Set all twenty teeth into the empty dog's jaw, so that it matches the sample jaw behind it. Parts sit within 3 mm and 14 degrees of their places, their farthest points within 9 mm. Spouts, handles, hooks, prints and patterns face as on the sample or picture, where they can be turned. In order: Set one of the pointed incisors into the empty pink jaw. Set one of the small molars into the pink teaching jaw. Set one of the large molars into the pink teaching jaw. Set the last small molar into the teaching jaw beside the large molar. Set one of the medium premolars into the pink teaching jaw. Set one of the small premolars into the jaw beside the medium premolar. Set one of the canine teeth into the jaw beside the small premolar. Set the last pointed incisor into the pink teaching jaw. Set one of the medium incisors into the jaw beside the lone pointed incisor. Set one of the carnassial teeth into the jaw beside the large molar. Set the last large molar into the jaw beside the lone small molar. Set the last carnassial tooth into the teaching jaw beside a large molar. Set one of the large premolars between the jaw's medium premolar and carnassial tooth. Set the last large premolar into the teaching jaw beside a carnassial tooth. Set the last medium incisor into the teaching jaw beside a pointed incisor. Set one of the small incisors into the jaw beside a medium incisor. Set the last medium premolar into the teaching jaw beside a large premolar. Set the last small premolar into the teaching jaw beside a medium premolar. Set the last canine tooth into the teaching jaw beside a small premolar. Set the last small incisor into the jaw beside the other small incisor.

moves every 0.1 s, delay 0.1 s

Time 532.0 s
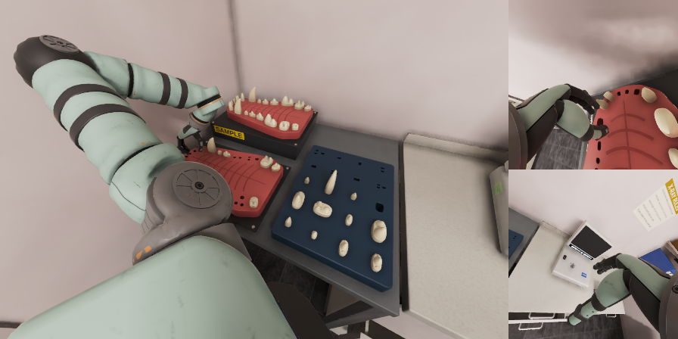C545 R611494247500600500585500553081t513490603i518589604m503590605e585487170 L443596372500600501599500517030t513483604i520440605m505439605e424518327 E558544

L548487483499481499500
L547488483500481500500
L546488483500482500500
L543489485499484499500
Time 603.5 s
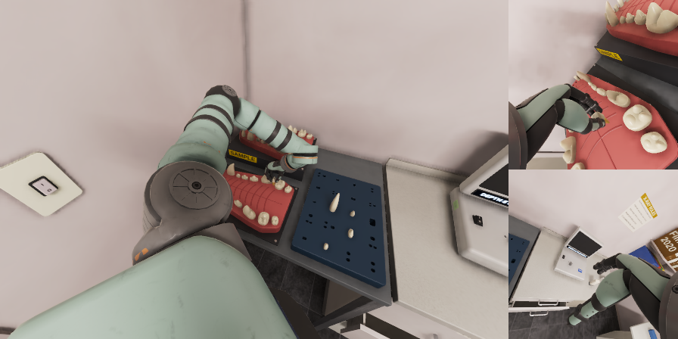C543 R617495251500600500585500553081t513490603i518589604m503590605e587487173 L517630374501600500589500454008t513471605i520450606m506450605e479547359 E558544

L451499514
L451499514500501500500
L451498514500502500500
L451498513500502500500
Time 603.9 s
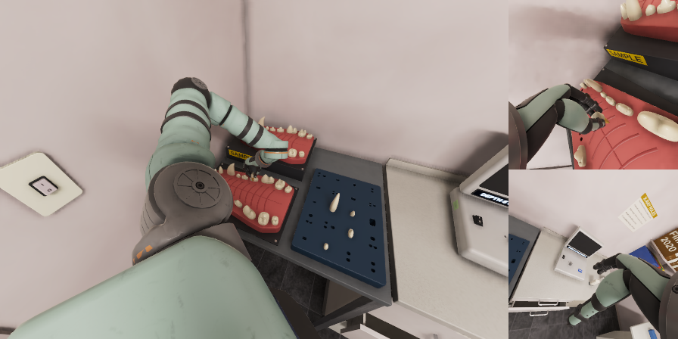C543 R617495251500600500585500553081t513490603i518589604m503590605e588487173 L495630381500600500587500451008t513471605i520450606m506450605e462542357 E558544

L451499513501502501500
L451499513
L452500513500501500500
L455501512500502500500
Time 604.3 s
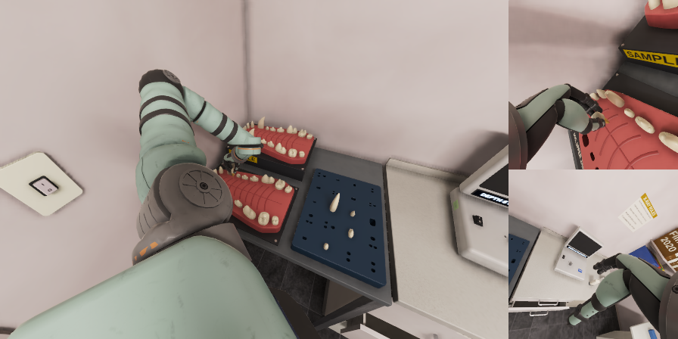C543 R617495251500600500585500553081t513490603i518589604m503590605e588487173 L474631387500600500586500449008t513471605i520450606m506450605e448536352 E558544

L459501512
L464502510500501500500
L469503508
L476504506501501500500
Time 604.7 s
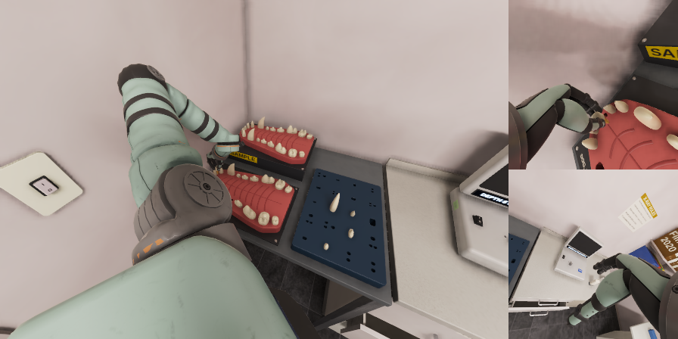C543 R617495251500600500585500553081t513490603i518589604m503590605e588487174 L456633392500600500585500447008t513471605i520450606m506450605e441532347 E558544

L481506504
L489507502
L496507500
L499503499
